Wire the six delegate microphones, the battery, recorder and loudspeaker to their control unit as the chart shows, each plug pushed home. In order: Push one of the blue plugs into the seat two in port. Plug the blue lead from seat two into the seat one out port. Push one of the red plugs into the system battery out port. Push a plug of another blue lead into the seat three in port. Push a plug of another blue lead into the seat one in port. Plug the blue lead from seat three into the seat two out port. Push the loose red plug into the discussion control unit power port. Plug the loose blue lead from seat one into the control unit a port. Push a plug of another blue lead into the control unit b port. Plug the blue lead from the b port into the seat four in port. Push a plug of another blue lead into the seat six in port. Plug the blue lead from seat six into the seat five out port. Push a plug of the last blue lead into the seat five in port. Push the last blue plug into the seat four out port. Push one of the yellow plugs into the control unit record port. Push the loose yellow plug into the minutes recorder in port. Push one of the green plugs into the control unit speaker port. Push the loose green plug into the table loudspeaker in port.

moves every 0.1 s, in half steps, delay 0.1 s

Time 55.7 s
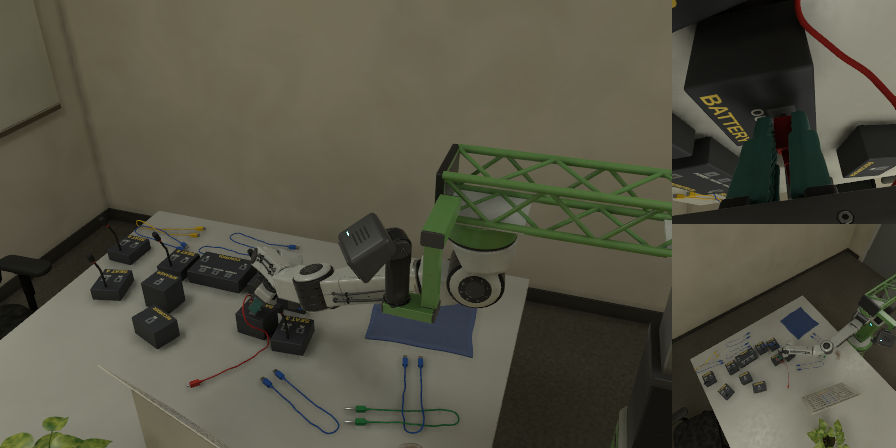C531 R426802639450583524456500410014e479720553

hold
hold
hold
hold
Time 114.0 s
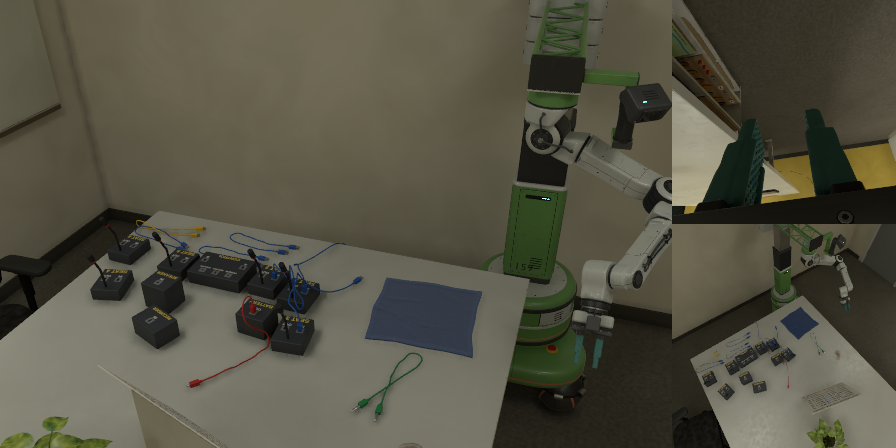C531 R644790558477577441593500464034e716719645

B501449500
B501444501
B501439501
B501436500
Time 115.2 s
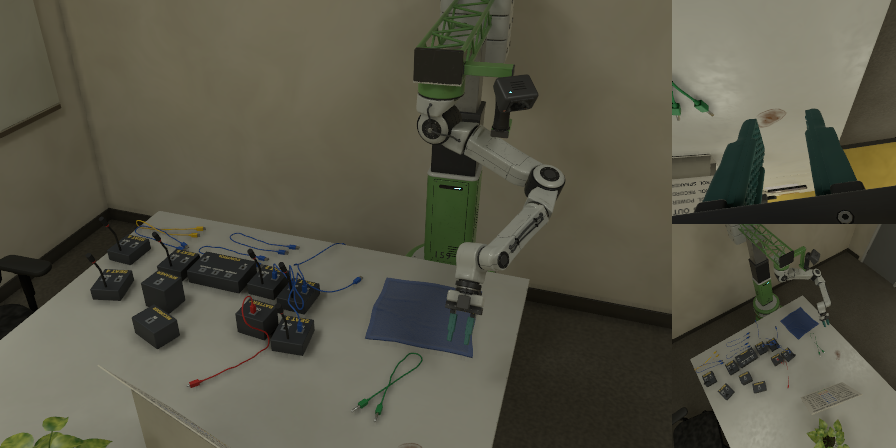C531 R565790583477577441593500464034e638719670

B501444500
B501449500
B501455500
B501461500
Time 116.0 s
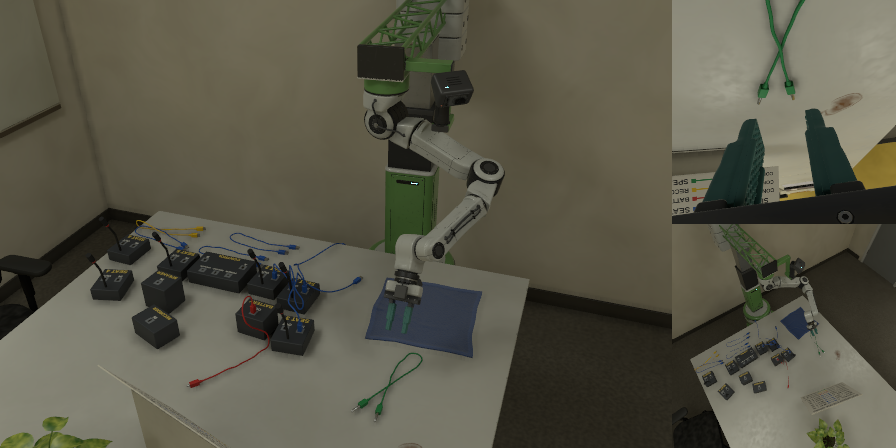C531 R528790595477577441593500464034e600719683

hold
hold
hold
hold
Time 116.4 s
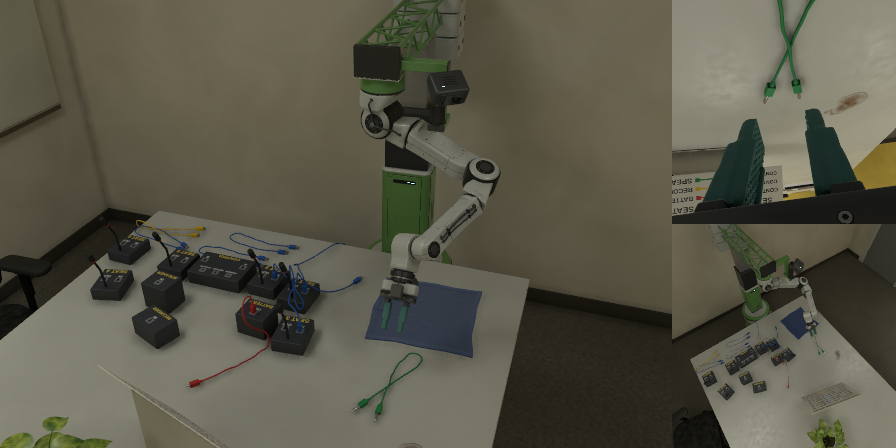C531 R526790596477577441593500464034e598719683

hold
R491504525510504496500
R483510555521508491500
R477516586537506484500
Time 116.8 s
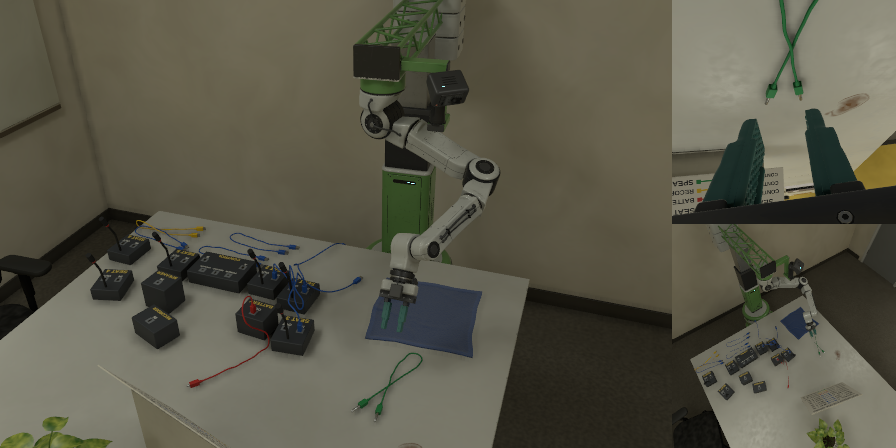C531 R526790597477579443593500463034e598718683

R475520607550500480500e477464458
R472522618554496479500e467466451
R473522620556496477500
R473522620557496476500
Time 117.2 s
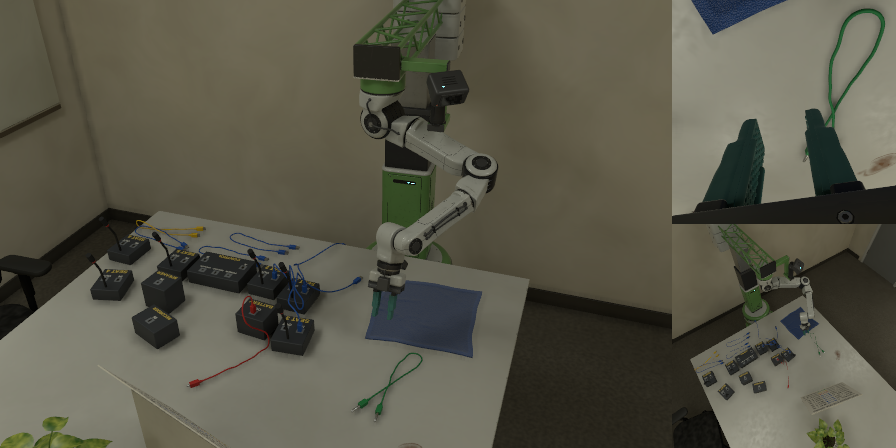C531 R520794618488595471593500462034e594712676

R473522620559496477500
R473520620557496479500e446520460
R473520620557496479500e444528465
R473520620558498480500e441538470
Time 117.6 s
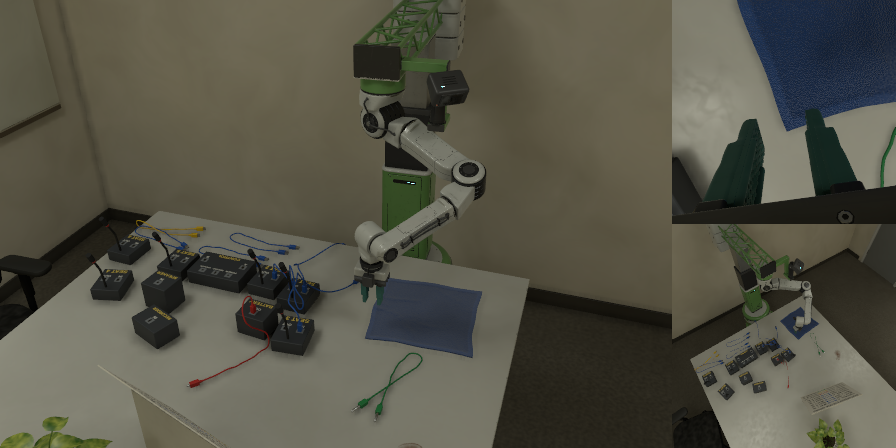C531 R515799643504599511594500465034e584714667

R473520620558496480500
R473520620557496479500
R470522620558496480500
R469526618557496482500
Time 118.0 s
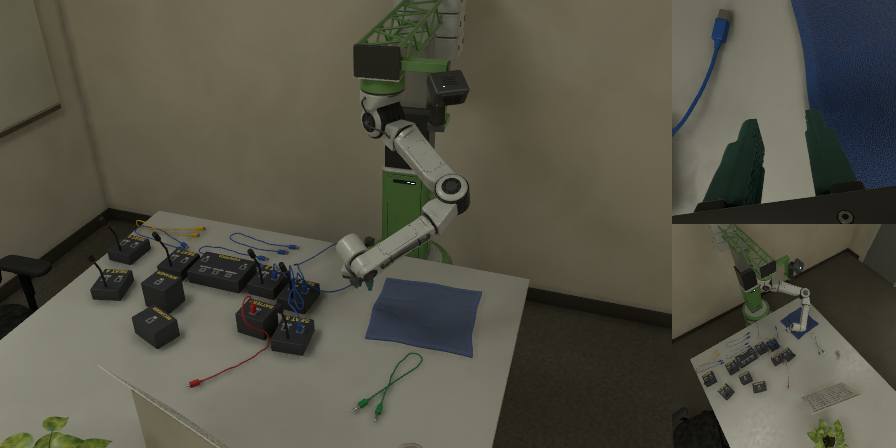C531 R509803668517585550595500467034e572724662

R469530612553498483500e439576511
R474532588540498487500e447562514
R482532559526498492500
R492520530513498496500
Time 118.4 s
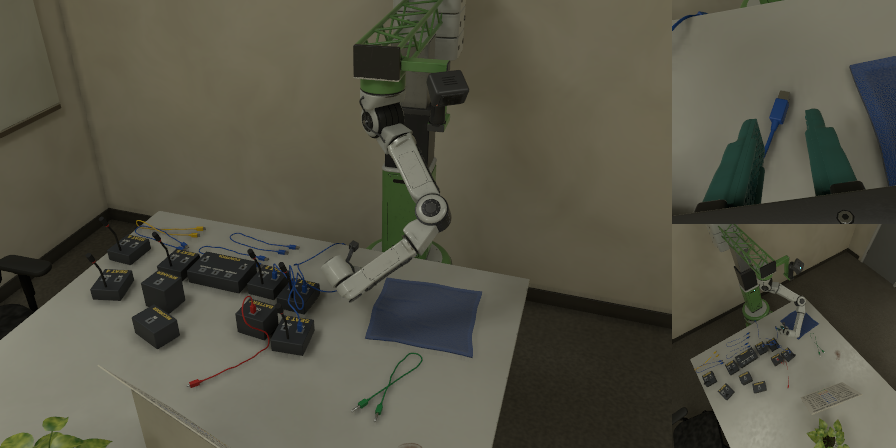C531 R503809691525558577595500469034e560739665

hold
hold
R500500500
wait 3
R499500501
hold
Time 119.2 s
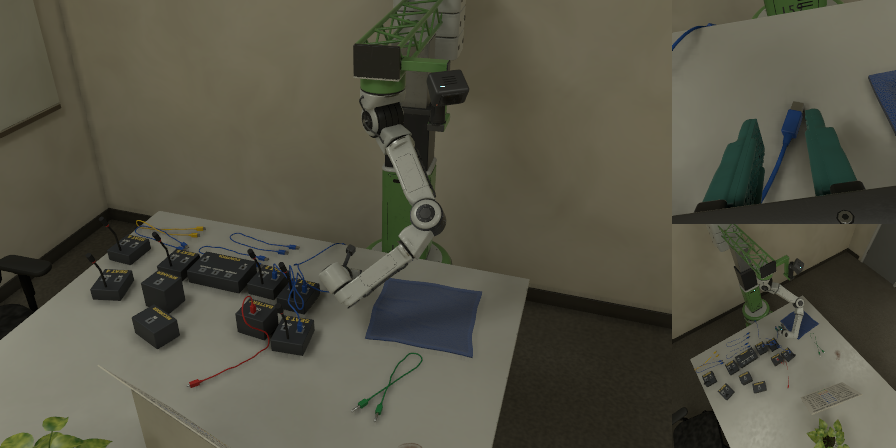C531 R502812695525553581595500470034e558743666

hold
hold
R504508507500516500500
R507516516500532500500
R508518520500538500500
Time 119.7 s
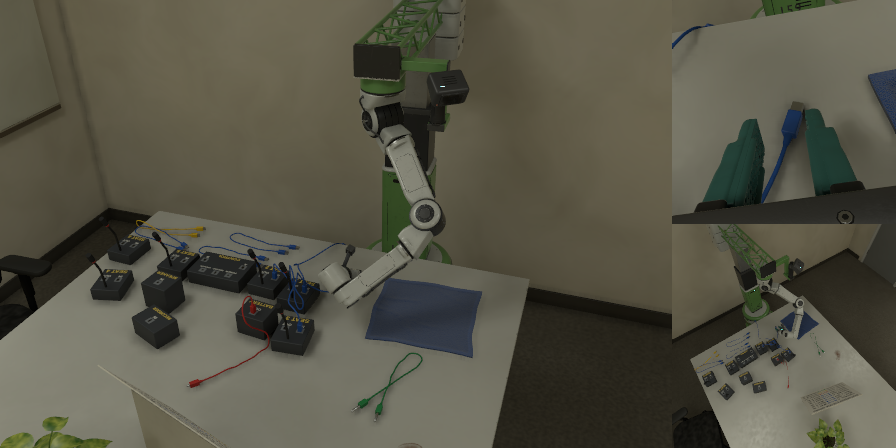C531 R502813695529553580594500466034e556743666

R509518519500536500500
R507518519500536500500
R508520517500536500500
R510522516500522500500
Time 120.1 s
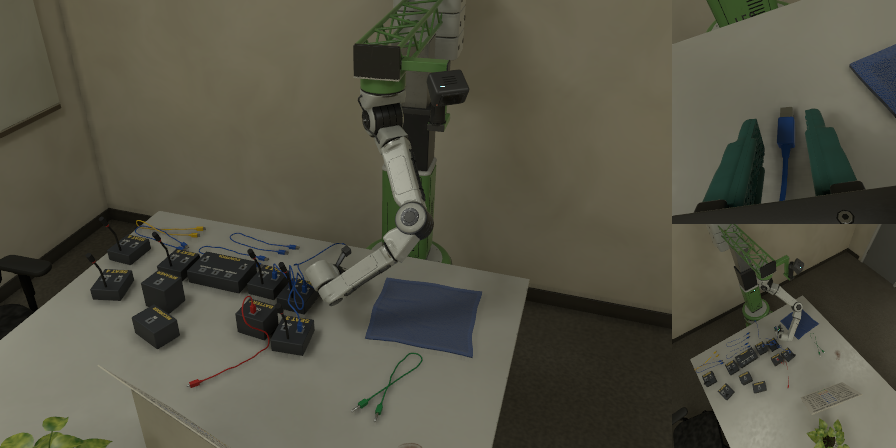C531 R504817699549553569582500442034e546744663

R510524513500508500500e487506501
R507522510
R504516504
hold
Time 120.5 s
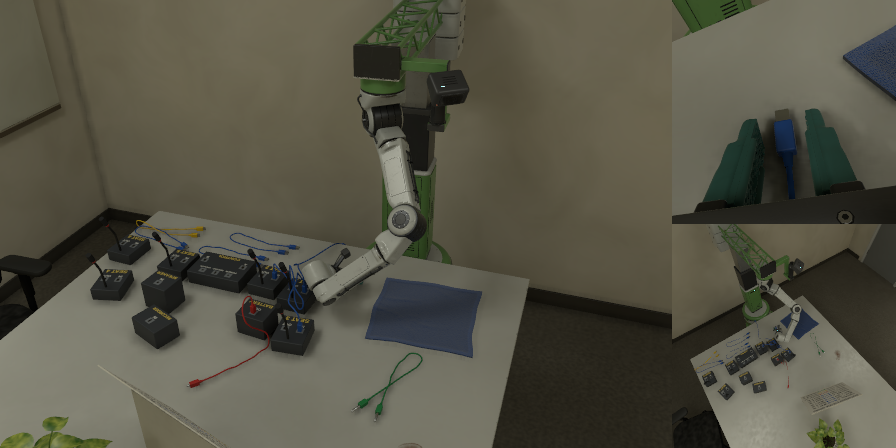C531 R506821702556553564575500434034e542746664

hold
R500502500500500500466
hold
hold
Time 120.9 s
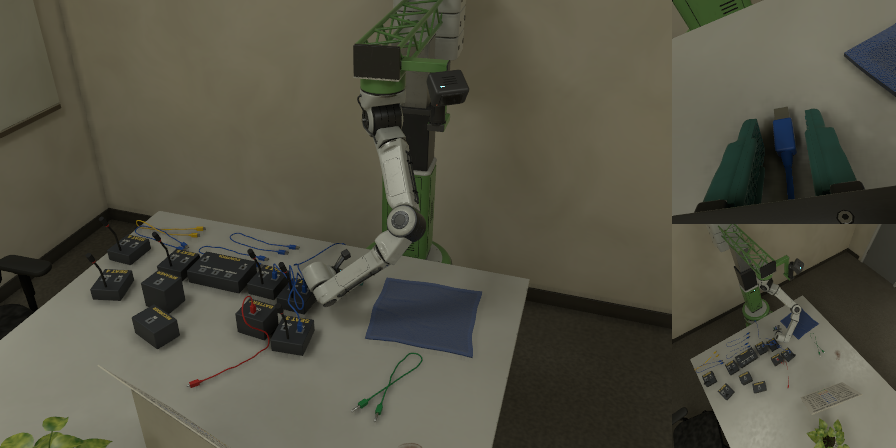C531 R506823702556552564575500434034e542746664

hold
hold
hold
hold
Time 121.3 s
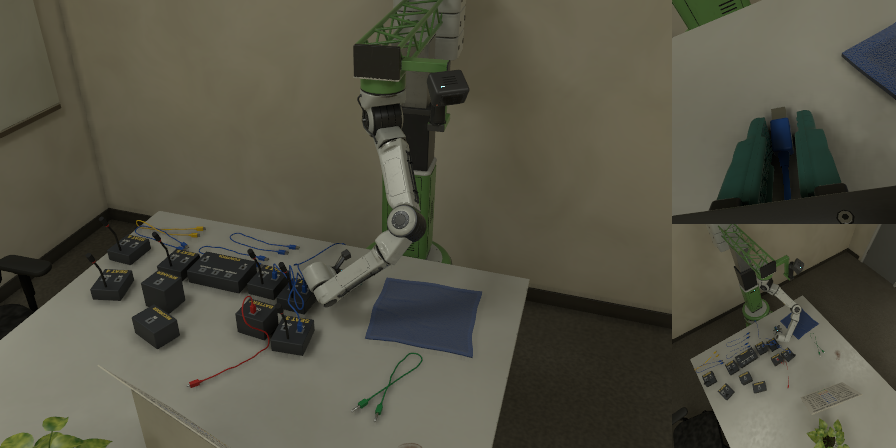C531 R506823702556552564575500434022e542746664

hold
hold
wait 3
Re497494506
R498504504e493490507
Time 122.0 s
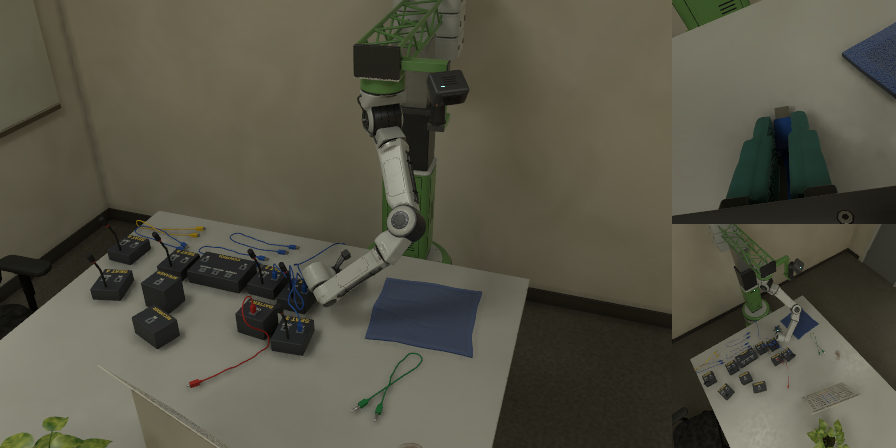C531 R506823702556552564575500434014e542746664

Re490486510
Re490486510
Re488484511
Re486482514
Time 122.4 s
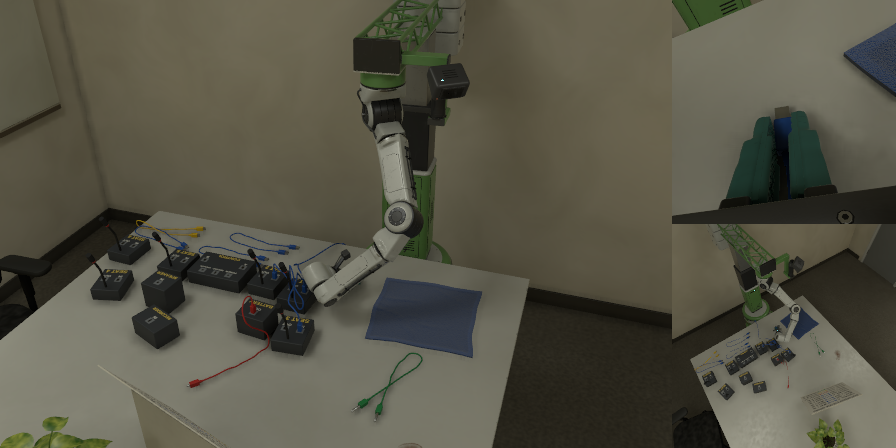C531 R506823702556552564575500434014e539743665

Re484480515
Re483480517
Re483480517
Re481480518
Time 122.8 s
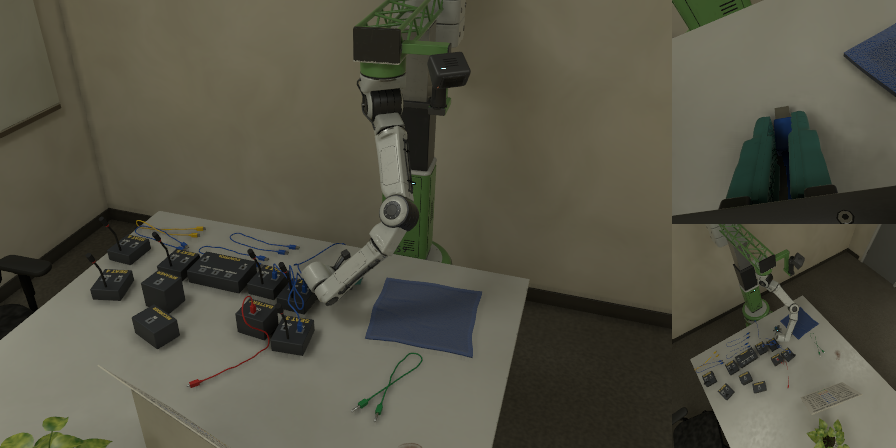C531 R506823702556552564575500434014e536739668

Re480478516
Re478478518
Re480480519
Re481482518
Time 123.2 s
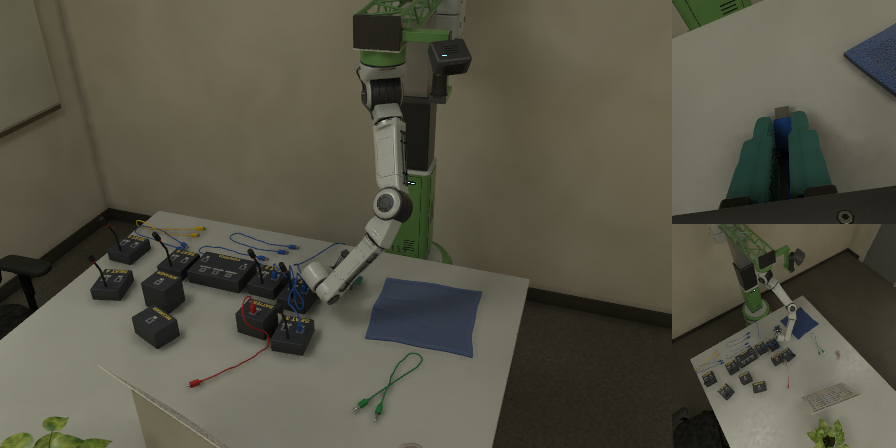C531 R506823702556552564575500434014e531734671

R499502501e484486515
Re488488511
Re494492508
hold
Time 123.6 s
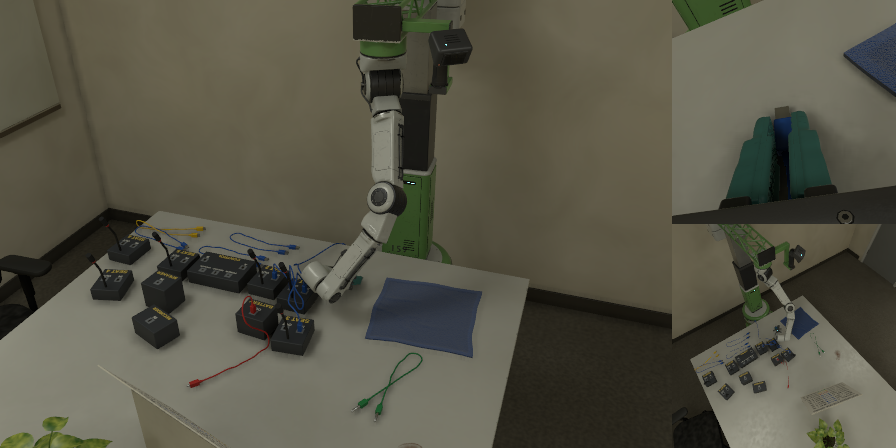C531 R506823702556552564575500434014e527731674

hold
hold
R490474496497496503500
R476442487494492506500
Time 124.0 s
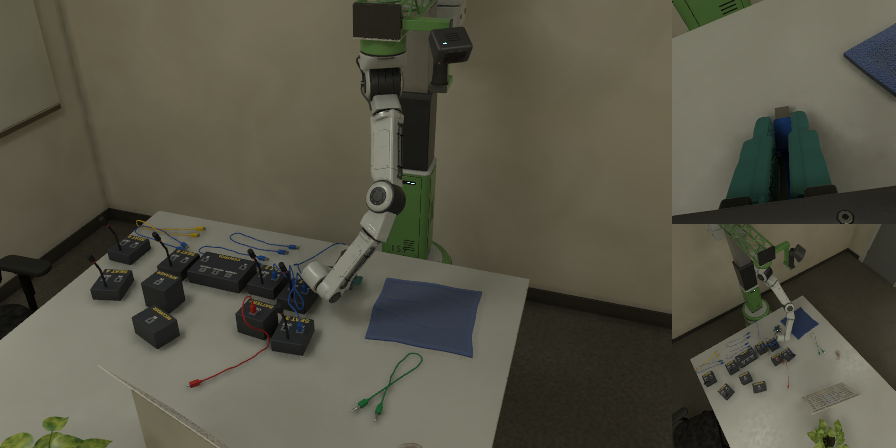C531 R506822702556553564575500434014e527730675

R458414479490484510500e549450459
R440404480484474512500e553446460
R425410485476464515500e556452469
R417424491471458516500
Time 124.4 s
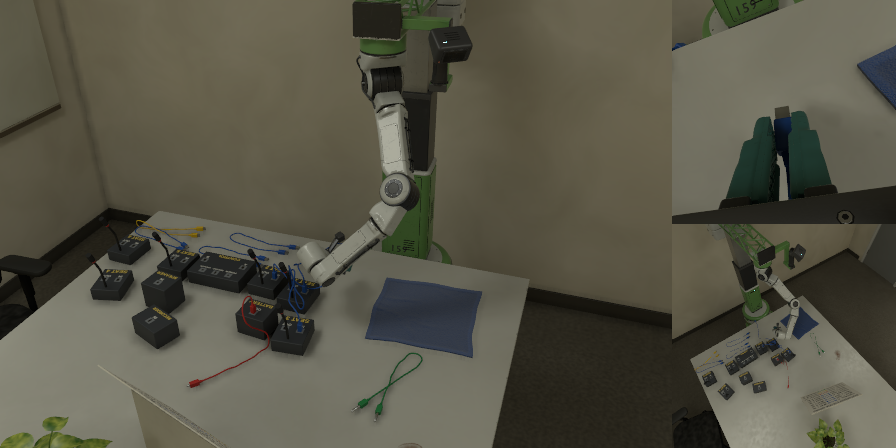C531 R495805698542563565584500445014e537722667

R414438494468454516500
R417452494466454513500
R419464497463454510500
R424470498462454509500
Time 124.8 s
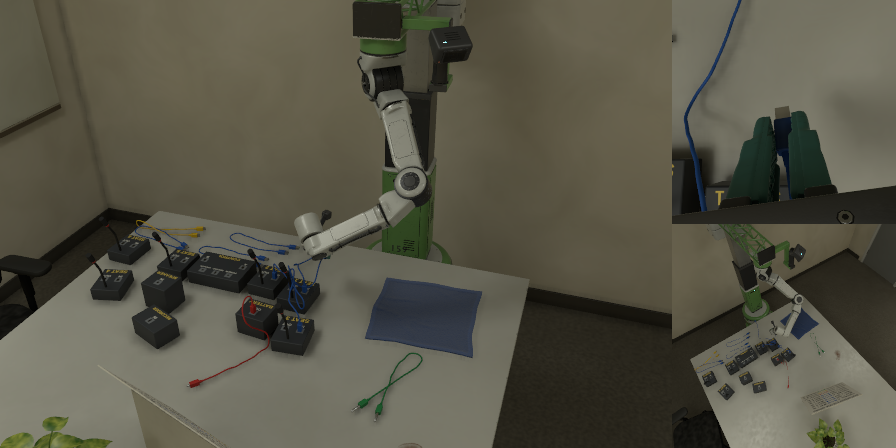C531 R478793697515582556597499476014e546716664

R426476498462454506500e492488488
R428480497463452502500e472490485
R429486498462454498500
R432488498462454495500
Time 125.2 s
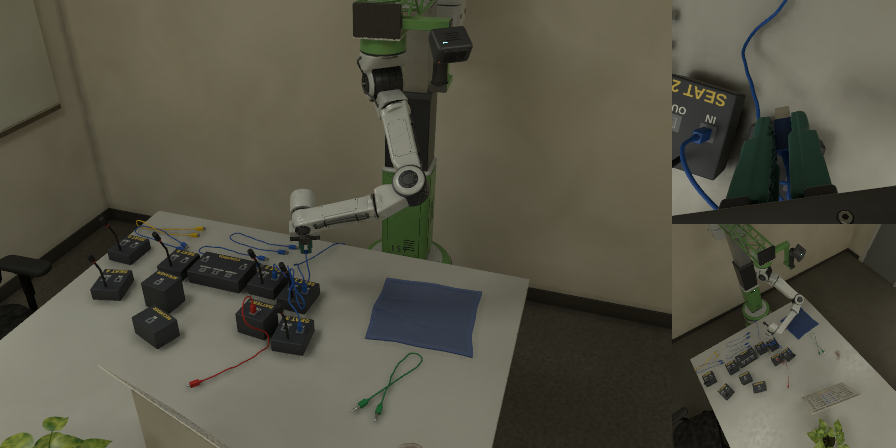C531 R462788697497595532600500510014e544713662

R436492500462454492500
R439496500464452488500
R439500503465452484500
R442502503466454482500e382508518
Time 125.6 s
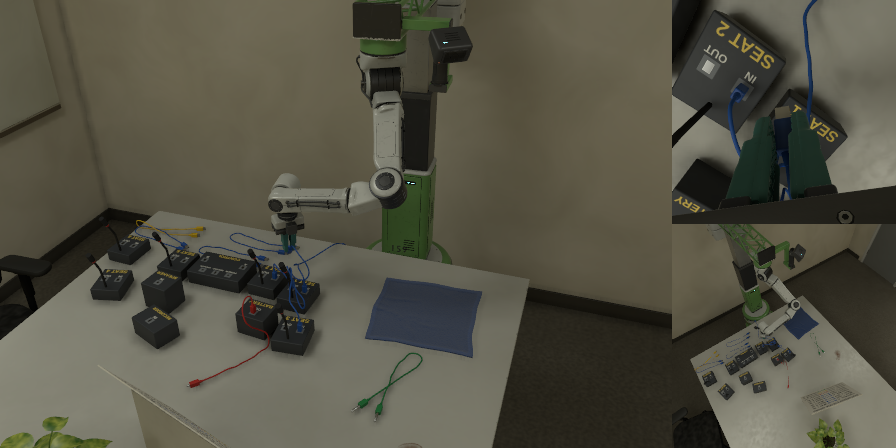C531 R450787696497600508592500538014e528714661

R443506504467454479500e378506528
R446510504469454477500e374506542
R446518507471454472500e376506555
R449524507474454472500e380504565
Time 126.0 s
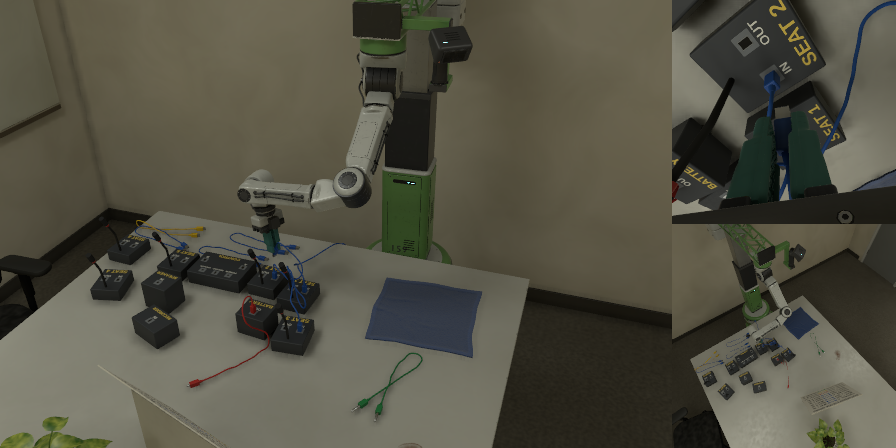C531 R436788697516597484571500570014e502716667

R452534510477458473500e392512578
R454542510481462474500e404520591
R467550512485470478500e424518589
R483556508492480486500
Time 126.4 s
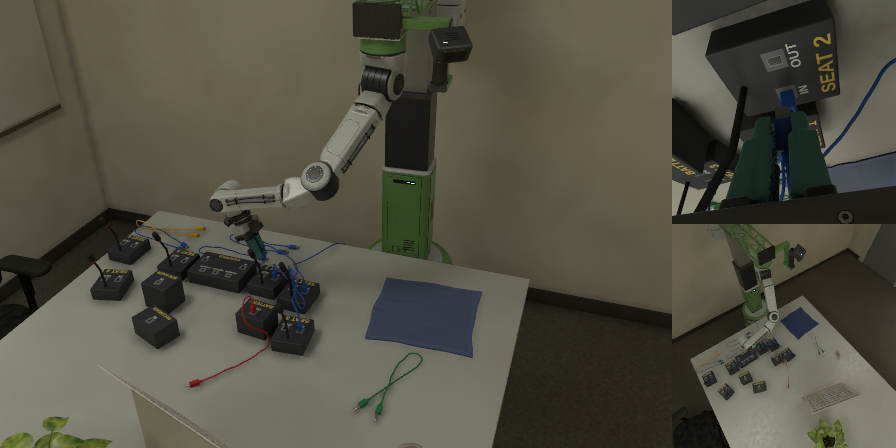C531 R426796699542588478547500589014e478719684

R491544503497490494500
R497520500
hold
hold
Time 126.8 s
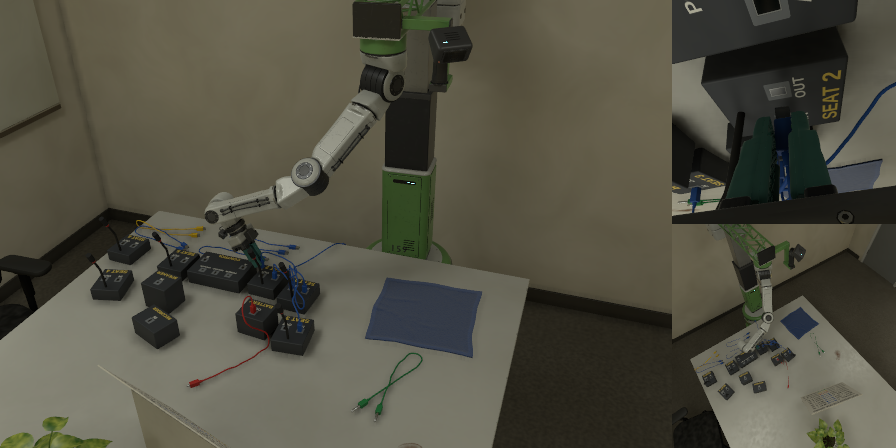C531 R424803700547585479540500592014e471720694

R500500500
R499504499499500499500
R499510499
R499512499500500497500
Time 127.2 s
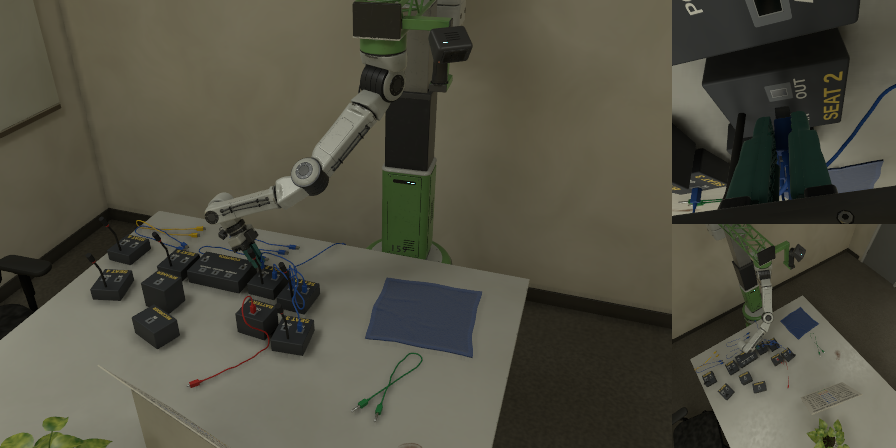C531 R424804700548585478540501591014e470720695

R499512499
R497512500
R499512499
R500512500
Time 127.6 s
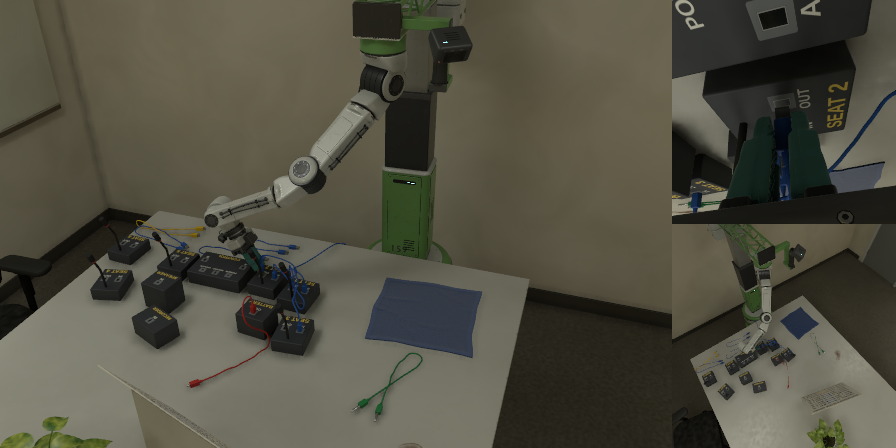C531 R424807700549585479540500591014e468720697

R500510500
R501506501
hold
R500502500
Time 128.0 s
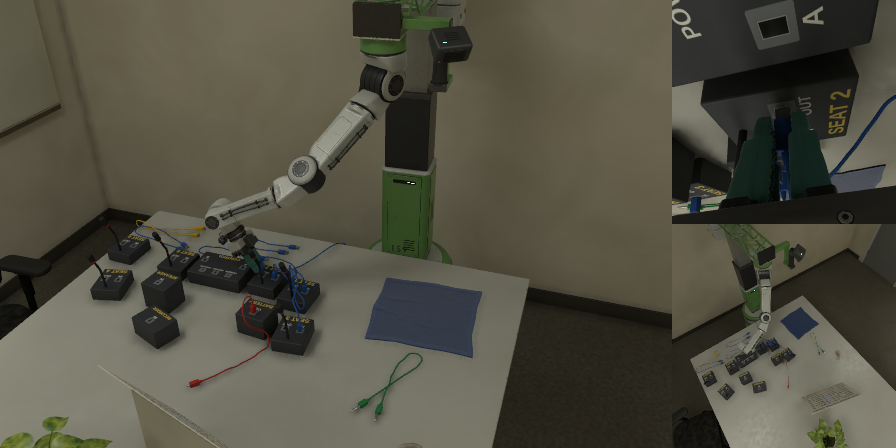C531 R424809700549585478540500591014e468720699

hold
R500502500
R500508500
R500516500
R500520500
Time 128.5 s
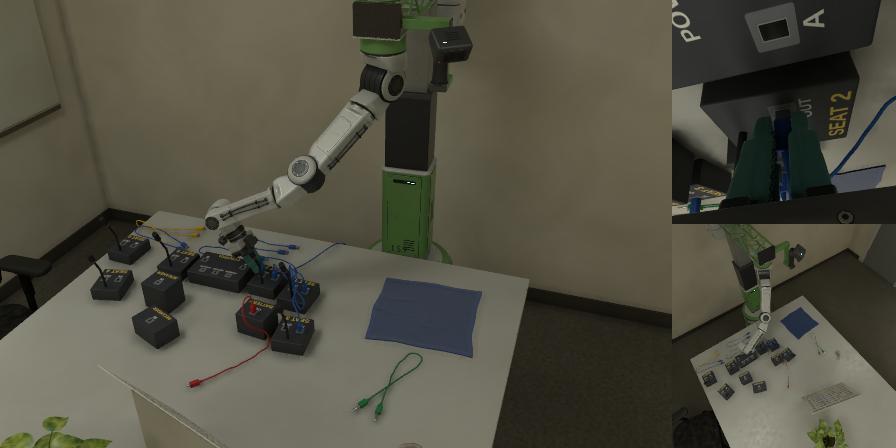C531 R424810700549585478540500592014e468720699

R501520499
R501518499
hold
hold
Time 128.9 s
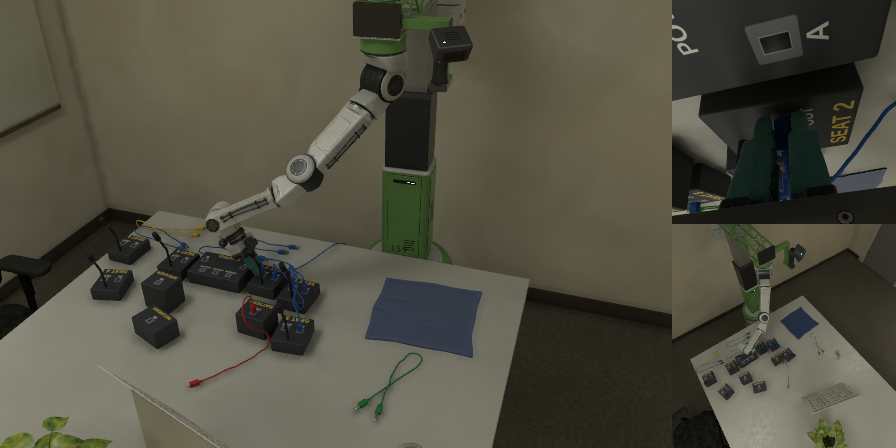C531 R424811700549584478540500592014e466720701

R500506500
R500502500501500501520
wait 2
R500500500
hold
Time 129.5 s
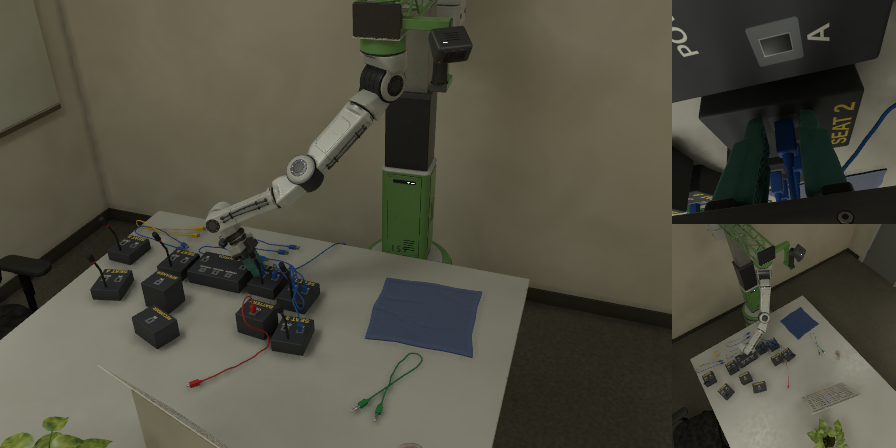C531 R424812700549584479540500592026e466721701

hold
R499496501
R491484503
R484468507
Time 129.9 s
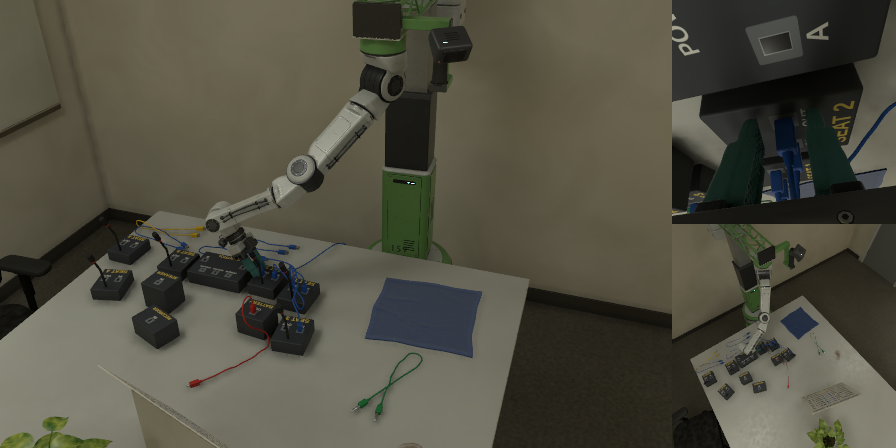C531 R424811700549585479540500592034e467721701

R477452511
R473438512
R473418512e488470478
R481410512500502500500e495472469
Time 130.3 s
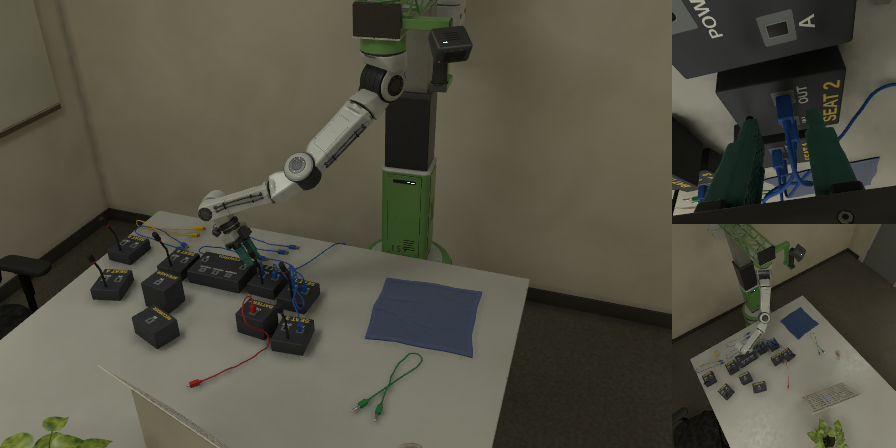C531 R419800702549585479540500592034e465718699

R511444523507512502500e525498462
R546488536517524503500e556528460
R576512554525536506500e582548458
R590518566530542508500e596552461
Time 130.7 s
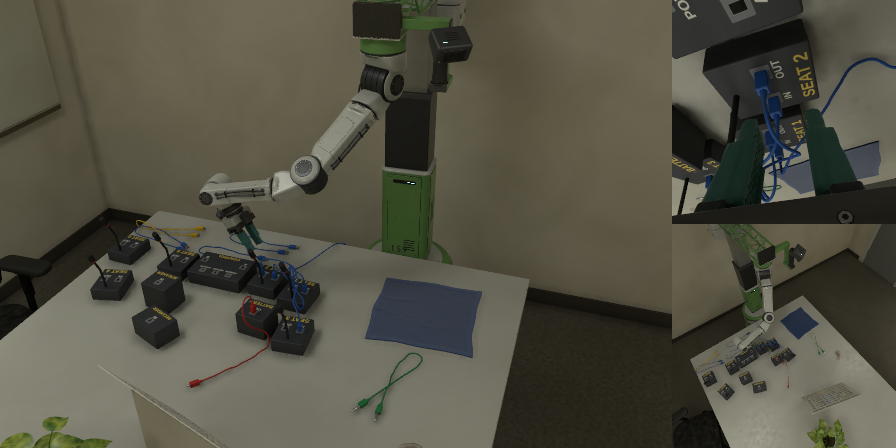C531 R423790708544588480551494586034e470717691

R597520570528548509500e597550468
R597520570527550511500e595542475
R597522573527550511500e588534480
R597522573527550511500e581524481
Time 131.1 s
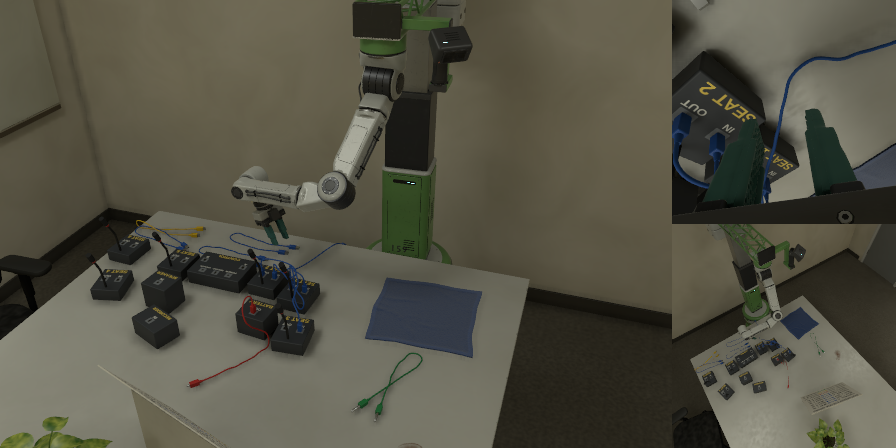C531 R443795722530594485578484560034e490727684

R599524572522550512500e573514481
R597524570521552513500e563506479
R596528572519552515500e550500480
R596530569517552515500e536494482
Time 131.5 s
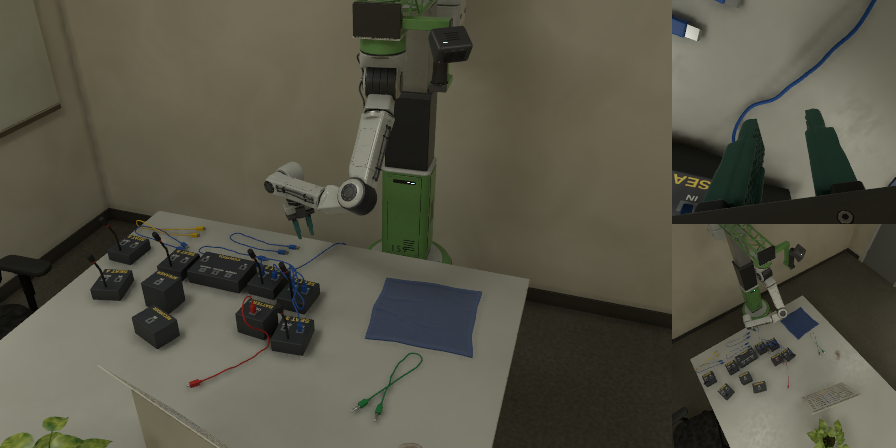C531 R464800738516598492596486524034e506731680

R595534567515552516500e523494486
R589540564512548516500e513498493
R568542548508536512500
R544538532507524507500
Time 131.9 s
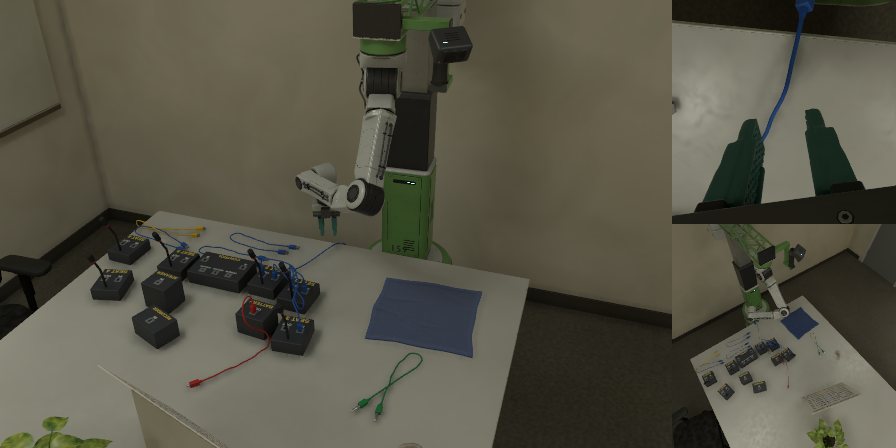C531 R483808751503600498599497487034e511730677

R521524516503512503500
hold
hold
hold
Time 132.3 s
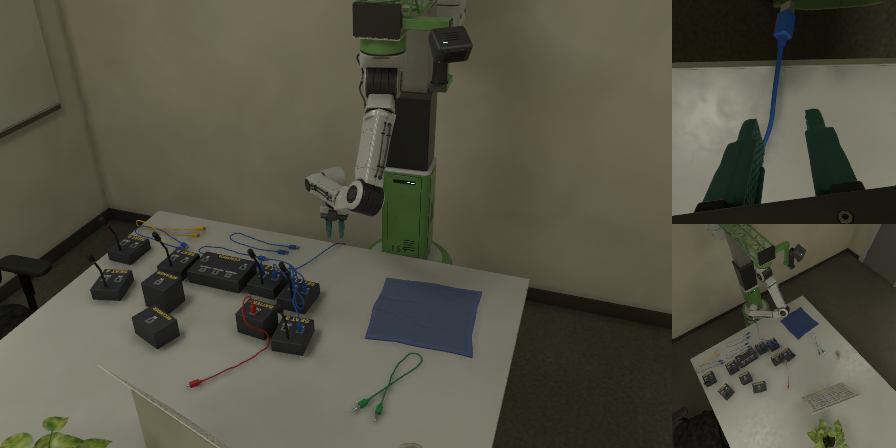C531 R487812754500600499598500479034e512731678

hold
R496518501500514500490
R491538503501530501500
R489546505501536501500
R490542504501532501500
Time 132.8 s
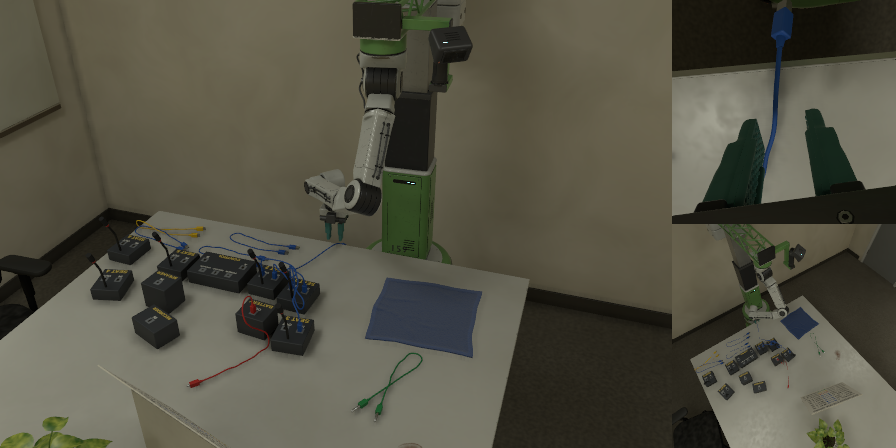C531 R486816755500600500595500469034e509731679

R493536504500520500500e476500509
R497530500500508500500
R500522500
R500514500
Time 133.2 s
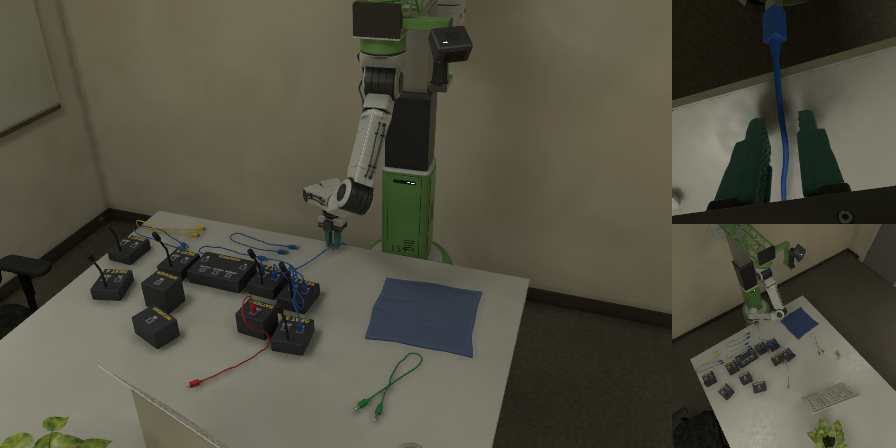C531 R485824755500600500589500455024e504731681

hold
hold
R500500500500500500476
hold
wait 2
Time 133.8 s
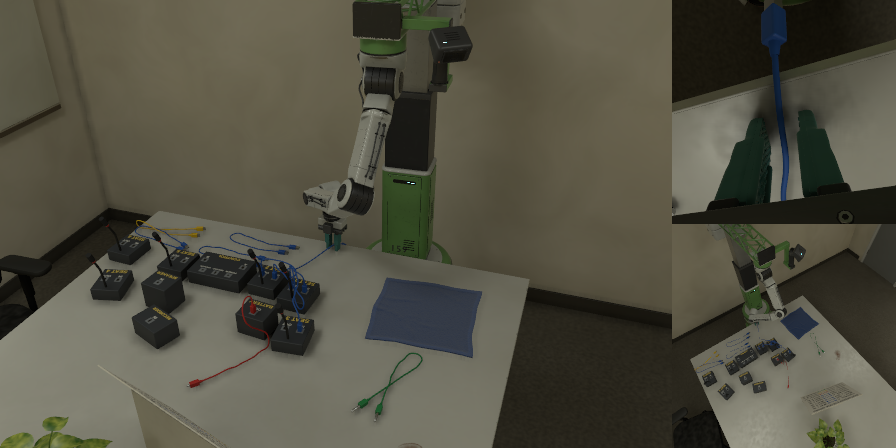C531 R485826755500600500589500455024e505732682

hold
hold
hold
hold
